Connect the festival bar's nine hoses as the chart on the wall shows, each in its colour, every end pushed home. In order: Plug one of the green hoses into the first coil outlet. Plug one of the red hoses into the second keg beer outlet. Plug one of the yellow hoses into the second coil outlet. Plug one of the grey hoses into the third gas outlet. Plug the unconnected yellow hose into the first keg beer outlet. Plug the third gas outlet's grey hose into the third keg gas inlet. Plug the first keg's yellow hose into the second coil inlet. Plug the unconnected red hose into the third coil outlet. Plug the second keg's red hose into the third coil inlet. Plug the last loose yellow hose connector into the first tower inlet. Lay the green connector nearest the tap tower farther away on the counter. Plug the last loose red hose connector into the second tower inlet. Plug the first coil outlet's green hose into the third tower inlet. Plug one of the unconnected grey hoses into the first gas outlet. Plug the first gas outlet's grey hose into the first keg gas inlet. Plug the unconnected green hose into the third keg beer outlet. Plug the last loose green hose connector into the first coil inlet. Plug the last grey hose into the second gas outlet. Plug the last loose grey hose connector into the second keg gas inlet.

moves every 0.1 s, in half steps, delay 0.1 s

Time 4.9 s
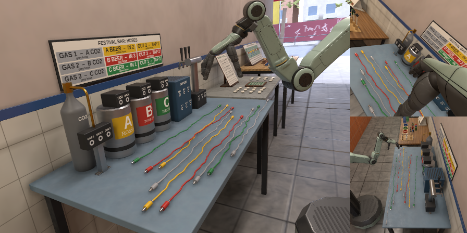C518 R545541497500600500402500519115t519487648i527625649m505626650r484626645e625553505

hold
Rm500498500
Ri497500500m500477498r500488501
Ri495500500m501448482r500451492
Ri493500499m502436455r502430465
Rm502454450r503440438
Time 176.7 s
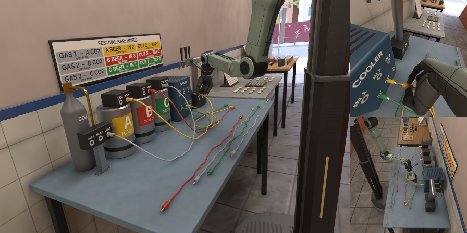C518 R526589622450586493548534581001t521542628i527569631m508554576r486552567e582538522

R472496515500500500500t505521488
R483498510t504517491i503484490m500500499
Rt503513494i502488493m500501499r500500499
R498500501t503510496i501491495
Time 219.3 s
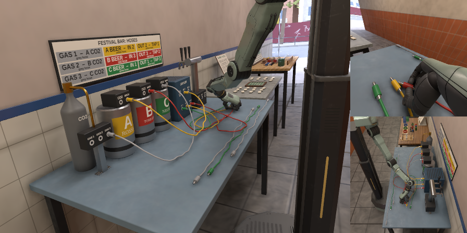C518 R589628656508590544599500483000t522541627i525569629m508552583r487548574e577546557

Rm500500496r500501497
hold
Rm500501497r500501497
hold
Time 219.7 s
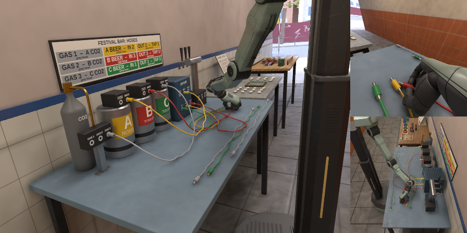C518 R589628656508590544599500483000t522541627i525569629m508552578r487549571e577546557

hold
Rm500501499r500501498
hold
R502504496
R500486490
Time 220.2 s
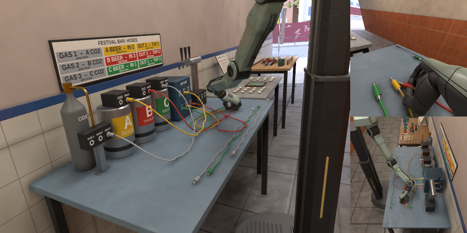C518 R589628656508590544599500483001t522541627i525569629m508554576r486551567e577546557

R495468486500498500500
R488458484501492502500
R486456480502488503500
R485456479502484506500
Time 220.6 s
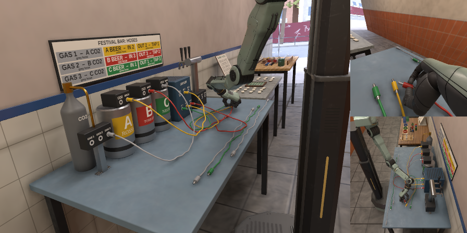C518 R588621654505590544599501486001t521542627i524569629m508554576r486551567e578551550

R479456481503476508500
R475458479504470509500
R471456477505466511500
R463452475507460510500
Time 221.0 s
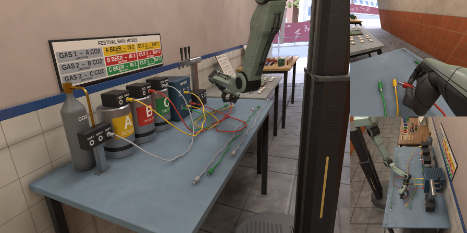C518 R582612649491589546600507505001t521542627i524569629m508554576r486551567e582558537

R455452475506454508500
R449454477505450507500
R443456479501450504500
R437458481498450501500
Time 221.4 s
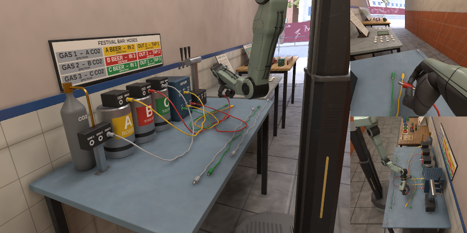C518 R571601644471586542591512539001t521542627i524569629m508554576r486551567e586563524

R428460482496452501500
R422464484494452499500
R415466487490452497500
R407470490489456495500
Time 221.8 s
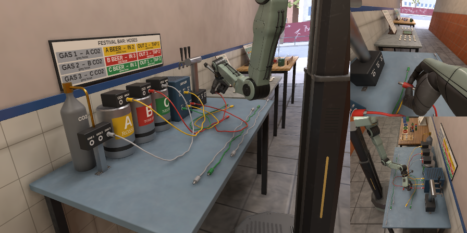C518 R555593639460588526571513569001t521542627i524569629m508554576r486551567e586563521

R403474495490460497500
R410482501490468497500
R421488507492478499500
R439492511i504481489r500501500
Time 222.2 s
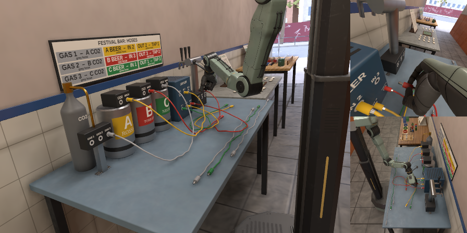C518 R535588638458590508551516584001t521542627i524569629m508554576r486551567e581561529

R458496510t504520490
R476498507t504521490
R489498505500500500500t503517492i503484491m500500499r500500499
R495500503t503512495i502488494m500501498r500501498
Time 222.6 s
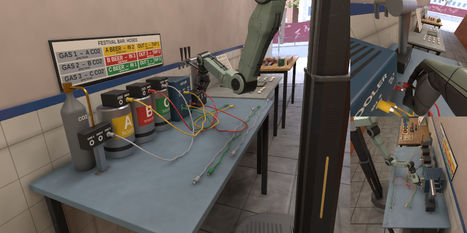C518 R526587640458590506549517585001t521542627i525569630m508554576r486552567e576558534

Rt503509496i501491495r500501499
hold
Rm500499501r500499501
hold
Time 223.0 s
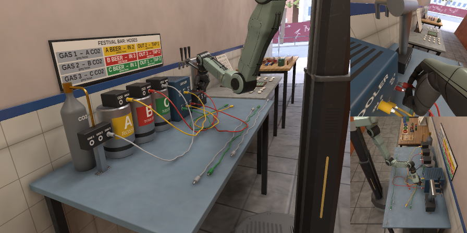C518 R526588640458590506549517585002t521541628i525569630m508555574r487553566e576558535

hold
R492500503
R486500508
R484500509
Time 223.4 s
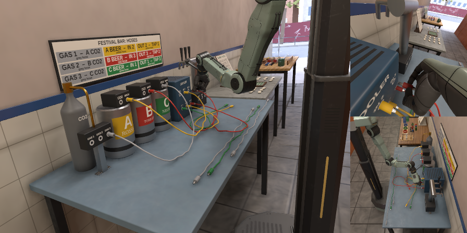C518 R525588640458590506549517585001t521541628i525569630m508554575r487552567e576558535

R487500507
R490500507
R492498506
R492498503499502498500
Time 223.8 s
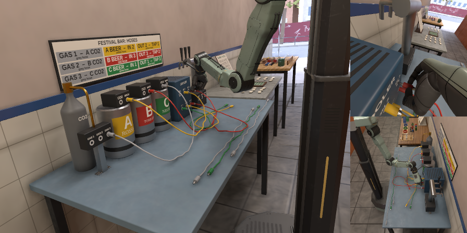C518 R522588642458590506549517585001t521541628i525569630m508554575r487552567e574557537

R493498500499506498500
R492496499
R491496501t503511495i502490494r500500501
R493498505t503513494i502487493
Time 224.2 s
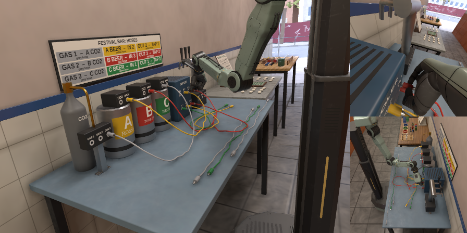C518 R521587642459591507552517584001t521541628i525569630m508554575r487552567e573556538

R493498507t504516493i503485492
R492500506t504518492i503483491
R491500501t505520490i504482489
R490500500t505521488i502479486
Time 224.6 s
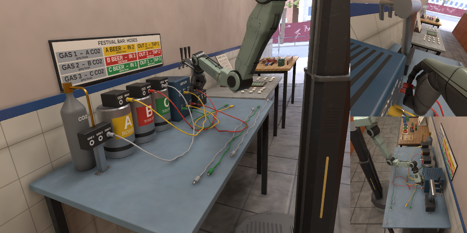C518 R521587643459591507552517584000t520542628i528570631m508554575r487552568e572555539

hold
Ri505479487
hold
hold
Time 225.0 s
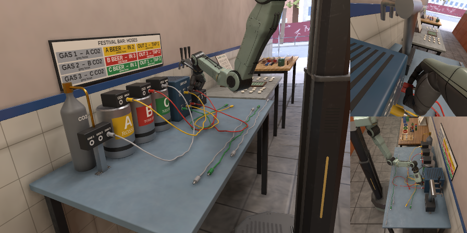C518 R520587643458591507552517584000t521542628i524570630m508554575r487552568e572555539

R494500499501504502500
R492500499501508502500
R484498502501506502500
R479494508
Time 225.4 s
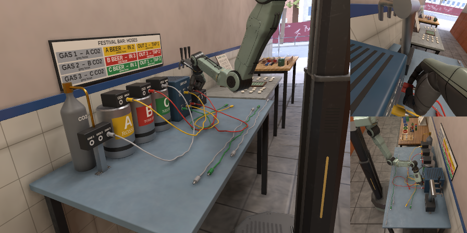C518 R519587643458590509555517582000t520543627i524570630m508554575r487552568e571555539

R475496510
R472500513
R473498514
R477496512
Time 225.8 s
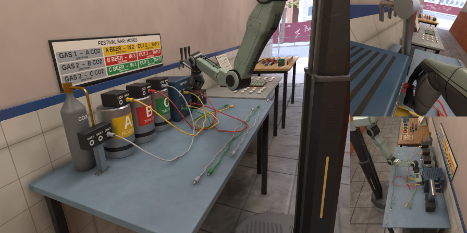C518 R518587644458590509555518581000t519543627i524570630m508554575r487552568e570554540

R475494510
R477494509
R488496504
R497498500
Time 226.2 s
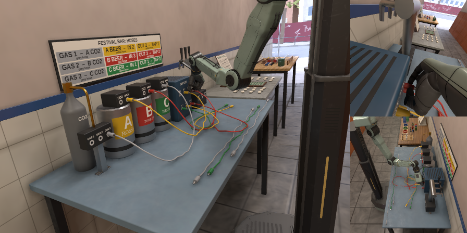C518 R518587644458590509556518581000t518543627i524570630m508554575r487552568e570554540

R505498497
R508500494
R507500495
R506498498
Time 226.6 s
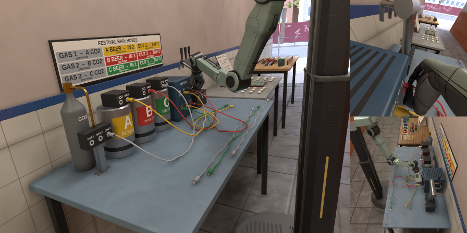C518 R518587644457590509555517582000t521542628i524570630m508554575r487552568e571555539

R506498498
hold
Rt503516492i503484491
Rt501506497i501494497
R503498500t500499500i499500500
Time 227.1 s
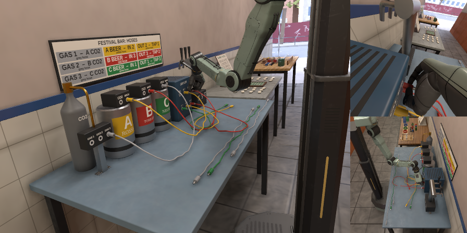C518 R518587644458590509555517582000t521542628i526569631m508554575r487552568e571555539

hold
R502498496t500500499i499501499
R505496497t500500499
R508492497t500498499i499503499
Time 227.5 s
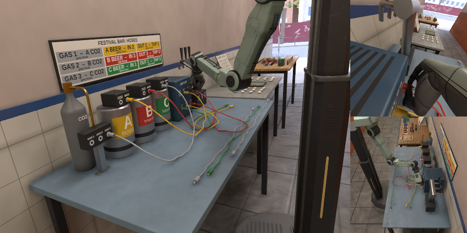C518 R519587644458590509555517582003t521540628i524571631m508554575r487552568e571555539

R511486495t500496500i499504500
R517480493m500499504r500499503
R528474495500496497500t501499501m500499507r500498507
R539472499501490494500i500501500m500500507r500497508
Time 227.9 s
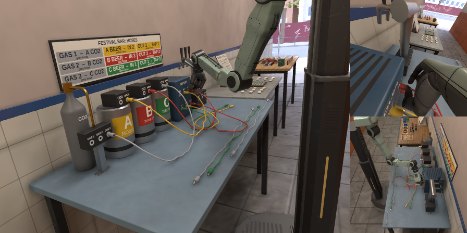C518 R521584643458590509555517582008t520537628i524575630m508554576r487551568e572556538

R552480507504482485500t501500501m500500507r500498508
R560488516504472475500m499500507
R565498522505466469500t501500500m499499506r500500503
R570504529507464468500
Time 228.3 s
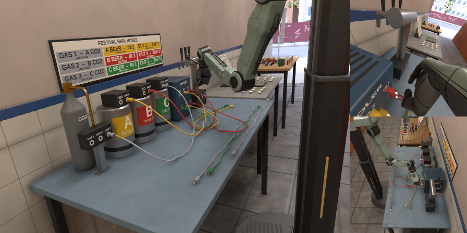C518 R533580644467594506544510589008t522537629i524576630m508553586r487548578e576556539

R570508529507462468500m500500502r500500501
R570508529508462467500
R570506529508464467500
R570506526508462467500
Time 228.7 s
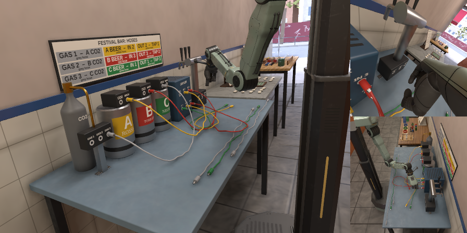C518 R549581650489599505518497598008t522537628i524576631m508552589r487548579e580556541

R570502526508462467500
R570500526507464468500
R570494526507462468500
R572492525508462467500
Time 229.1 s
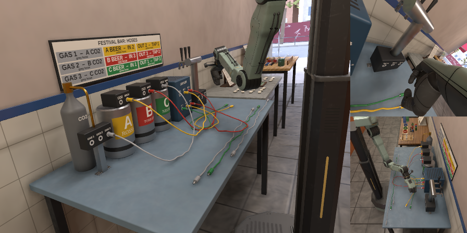C518 R566582657512599511488491599008t522537628i524576631m508552590r487548579e585556542

R572490525510464469500
R569492524508464470500
R560496521506468471500
R549502517505472477500
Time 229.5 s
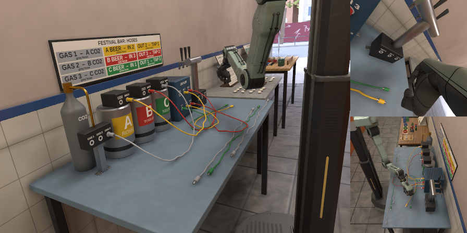C518 R582580663530592523458492590008t522537628i524576631m508552590r487548579e590556543

R533512511503480483500
R519520506502488489500
R508518504
R503514500
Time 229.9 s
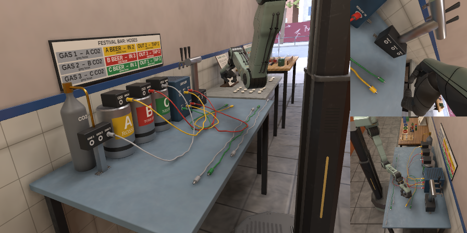C518 R590582666539587531443496582008t522537628i524576631m508552590r487548579e592556544

R500508500
hold
hold
hold
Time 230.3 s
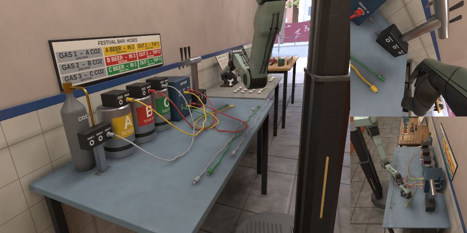C518 R591584666539587531443496582008t522537628i524576631m508552590r487548579e593556543

R499504498
R499516498e499516498
R500530500e500532500
R500544500e500542500
R500552500e500544497
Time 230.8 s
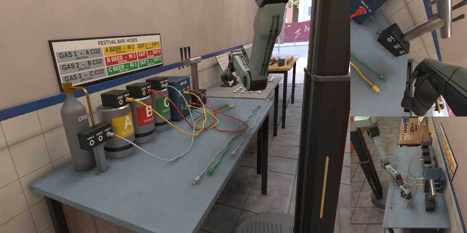C518 R590588666539587531443496582008t522537628i524576631m508552590r487548579e592560543

R500550500e500544497
R500544500e500542497
R500538500e500540500
R500538500e500540500
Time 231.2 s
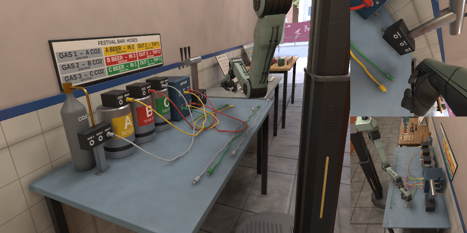C518 R590599666539587531443496582008t522537628i524576631m508552590r487548579e592569543

R500538500e500540500
R500538500e500540500
R500528500e500540500
R500512500e501526502
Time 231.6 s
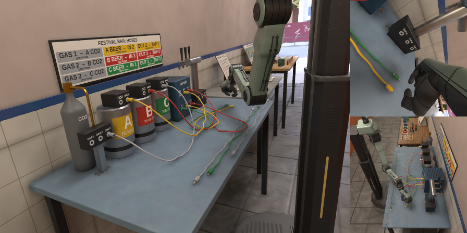C518 R590608666539587531443496582008t522537628i524576631m508552590r487548579e592578543

hold
hold
hold
hold
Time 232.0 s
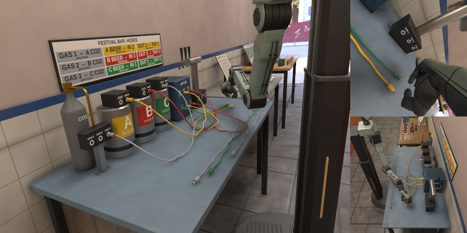C518 R590609666539587531443496582008t522537628i524576631m508552590r487548579e592581543

R499512498
R497522500
R497522500502498499500
R497516500
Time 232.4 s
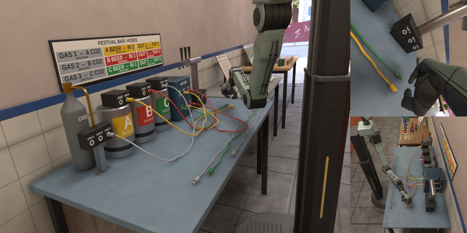C518 R590611666539587531443496582008t522537628i524576631m508552590r487548579e592581543

R499510498500500500500
R500506500
hold
hold
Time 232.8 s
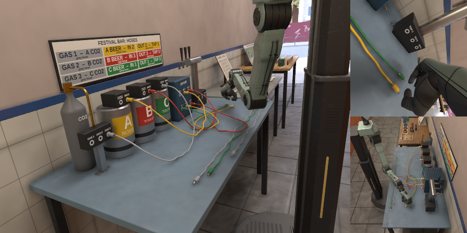C518 R590614666539587531442496582008t522537628i524576631m508552590r487548579e592582542

hold
R496514498504500502500
R495530496508500504500
R494544495509500506500
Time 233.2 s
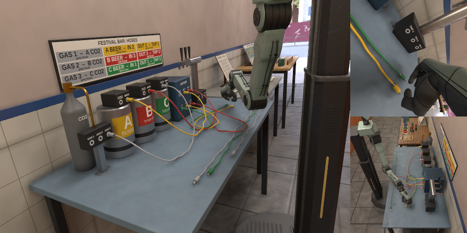C518 R589616666538586533443494582008t522537628i524576631m508552590r487548579e592582541

R495546496511502509500
R496542498509502506500
R496532498
R496524498
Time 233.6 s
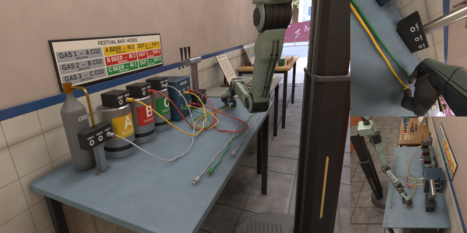C518 R588625666535586538444486582008t522537628i524576631m508552590r487548579e593584536

R499514498
R500510500
Rt501499501
hold
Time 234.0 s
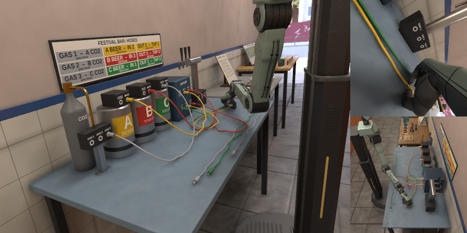C518 R588627666535585538444486582007t521538627i524576631m508552590r487548579e593584535

Rt502499502
hold
Rt502499503
hold
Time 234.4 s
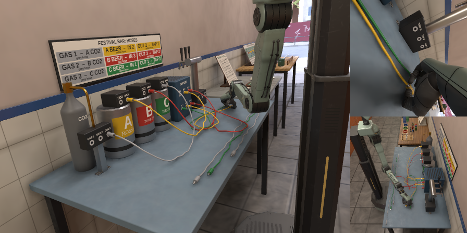C518 R588627666535586538444486582007t521538628i524576631m508552590r487548579e593584536

Rt503498503
hold
hold
hold
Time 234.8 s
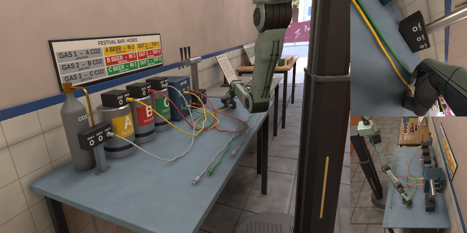C518 R588627666535586538444486582008t522537629i524576631m508552590r487548579e593584536

hold
Rt503498502
hold
Rt501501501i500497500
R502510499t500504500i500495500
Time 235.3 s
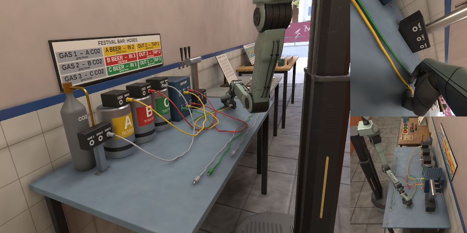C518 R588627666535586538444486582008t522537629i524576631m508552590r487548579e593584536

hold
Ri501495500
Rt502498500i501498499
Rt503507497i502490495m500500497r500500498
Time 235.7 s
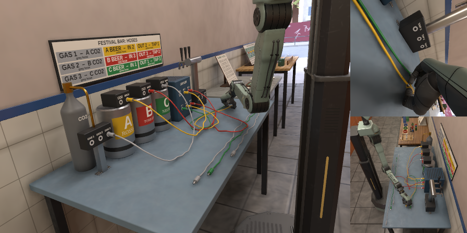C518 R588627666535586538444486582002t521540628i524572631m508552590r487548579e593584535

Rt503515492i503483490m500500496r500500496
Rt504520490i504481488
Rm500500496r500500496
R500506500t505521489i505479487m500500496r500500497
